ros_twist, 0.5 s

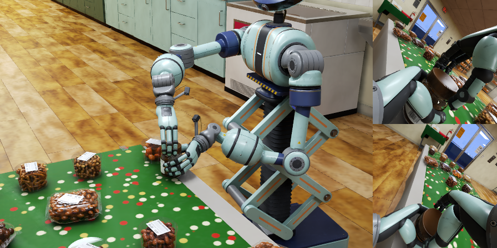R 548 236 105, 0 0 -100, 20 98 -1, 80, tips 15 2 124, 22 98 126, 3 96 126, -12 90 122. L 570 238 48, 95 -9 -30, -9 -100 -1, 52, tips 15 -9 124, 21 -75 125, 5 -77 125, -13 -82 121. Camera 963 1655 770, -29 -88 -37, -95 31 0

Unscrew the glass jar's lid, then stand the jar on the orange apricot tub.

right_twist: {linear: {x: -0.002, y: 0.000, z: -0.001}, angular: {x: -0.01, y: 0.00, z: -1.30}}
right_gripper: {position: 0.089}
right_thumb: {thumb_x: -0.001, thumb_y: 0.000, thumb_z: 0.000}
right_index: {index_x: -0.001, index_y: 0.002, index_z: -0.001}
right_middle: {middle_x: 0.001, middle_y: -0.002, middle_z: -0.001}
right_ring: {ring_x: 0.000, ring_y: 0.005, ring_z: 0.000}
left_twist: {linear: {x: 0.000, y: 0.000, z: 0.000}, angular: {x: 0.00, y: 0.00, z: 0.00}}
left_gripper: {position: 0.037}
left_thumb: {thumb_x: 0.000, thumb_y: 0.000, thumb_z: 0.000}
left_index: {index_x: 0.000, index_y: 0.000, index_z: 0.000}
left_middle: {middle_x: 0.000, middle_y: 0.000, middle_z: 0.000}
left_ring: {ring_x: 0.000, ring_y: 0.000, ring_z: 0.000}
